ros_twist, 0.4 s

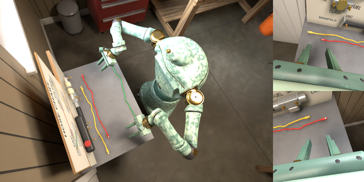R 566 -230 119, 65 2 -76, 0 -100 -2, 42. L 573 251 164, 72 -4 -69, -6 -100 -1, 42. Base. Camera 706 325 1134, -27 -27 -93, -89 43 13

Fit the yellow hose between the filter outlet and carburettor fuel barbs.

right_twist: {linear: {x: 0.128, y: 0.041, z: -0.034}, angular: {x: -0.03, y: -0.01, z: -0.67}}
right_gripper: {position: 0.042}
left_twist: {linear: {x: 0.122, y: 0.031, z: -0.064}, angular: {x: -0.03, y: 0.04, z: 0.70}}
left_gripper: {position: 0.042}
cmd_vel: {linear: {x: 0.000, y: 0.000}, angular: {z: 0.000}}
